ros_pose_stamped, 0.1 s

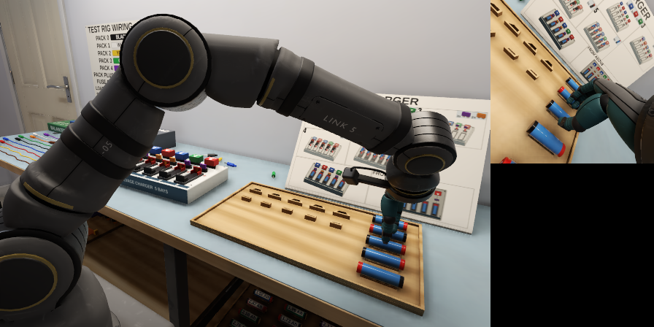R 459 -347 863, 0 0 -100, 100 -1 0, 29, tips 13 18 104, 18 60 106, 3 60 105. Base. Camera -40 -338 1130, 82 48 -32, 51 -86 3
pose: {position: {x: 0.4588, y: -0.3472, z: 0.8633}, orientation: {x: -0.711, y: -0.703, z: -0.001, w: 0.002}}
gripper: {position: 0.0294}
thumb: {thumb_x: 0.0126, thumb_y: 0.0184, thumb_z: 0.1045}
index: {index_x: 0.0179, index_y: 0.0603, index_z: 0.1055}
middle: {middle_x: 0.0031, middle_y: 0.0604, middle_z: 0.1052}
base: {forward: 0.0000, left: 0.0000, turn_left: 0.000}

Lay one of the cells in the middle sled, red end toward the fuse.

pose: {position: {x: 0.4596, y: -0.3482, z: 0.8461}, orientation: {x: -0.711, y: -0.703, z: -0.001, w: 0.002}}
gripper: {position: 0.0296}
thumb: {thumb_x: 0.0126, thumb_y: 0.0176, thumb_z: 0.1046}
index: {index_x: 0.0179, index_y: 0.0602, index_z: 0.1056}
middle: {middle_x: 0.0031, middle_y: 0.0611, middle_z: 0.1052}
base: {forward: 0.0001, left: 0.0001, turn_left: 0.000}
